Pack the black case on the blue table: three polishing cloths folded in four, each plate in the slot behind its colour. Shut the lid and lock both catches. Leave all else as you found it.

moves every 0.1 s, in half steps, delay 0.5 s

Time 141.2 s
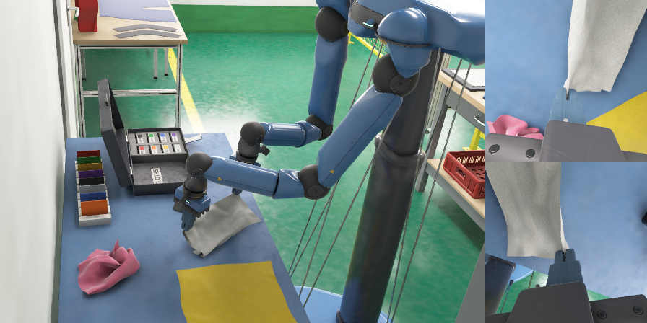C530 R515754646488599508419485557002e584710691 L478754594489599510581515443002e566702585

R475528519495500495500 L476528517495500495500
R482522514497500497500 L481522512497500497500
R490510506 L492512508
R498502502
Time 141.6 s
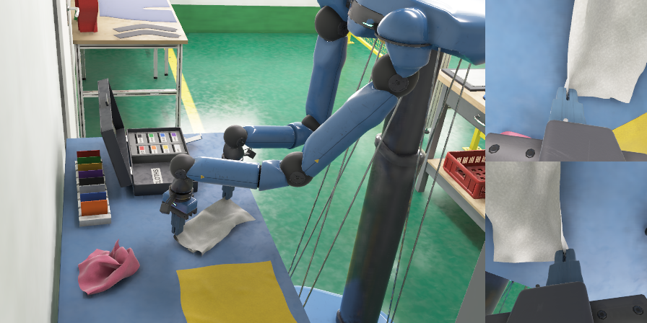C530 R508763651496600503418495558002e580710689 L471763599496600503582505443002e554695589

L502500498
hold
R502498498 L500498498
R507490495502500502500 L507490495502500500500
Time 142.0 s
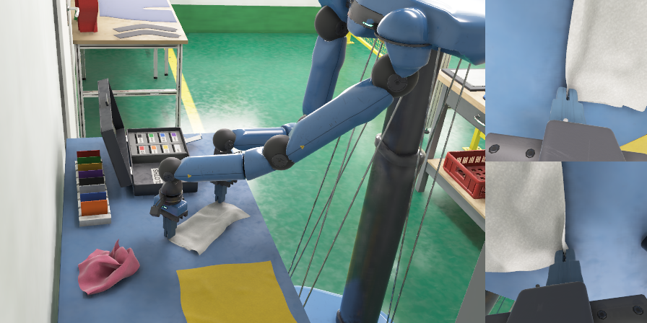C530 R503769655500600500418500558002e576710687 L466769602499600500582501443002e542684592

R514478493503500505500 L516478491505500503500
R521466490504498509500 L524468487508498508500
R525458487505496513500 L531458482510498510500
R528456484507496514500 L535454481510498510500
